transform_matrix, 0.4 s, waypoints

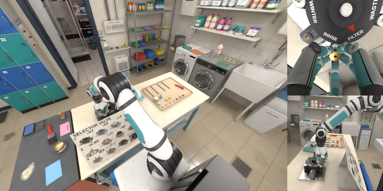R 652 146 123, 0 -1 -100, -100 -6 0, 21, tips 0 -18 145, 18 -5 146, 11 15 146, -11 16 145, -17 -6 146. Base. Head -33 44. Camera 12 143 856, 59 -39 -70, -55 -83 0
matrix: 0.057 -0.998 0.003 0.652 -0.998 -0.057 -0.012 0.146 0.012 -0.002 -1.000 0.123; gripper: 0.021; thumb: 0.000 -0.018 0.145; index: 0.018 -0.005 0.146; middle: 0.011 0.015 0.146; ring: -0.011 0.016 0.145; little: -0.017 -0.006 0.146
base: 0.000 0.000 0.000
head: -0.584 0.776

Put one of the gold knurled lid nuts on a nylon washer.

matrix: 0.057 -0.998 0.002 0.653 -0.998 -0.058 -0.012 0.145 0.012 -0.002 -1.000 0.118; gripper: 0.007; thumb: 0.000 -0.007 0.140; index: 0.002 0.000 0.137; middle: 0.001 0.002 0.136; ring: 0.000 0.005 0.137; little: 0.001 -0.003 0.136
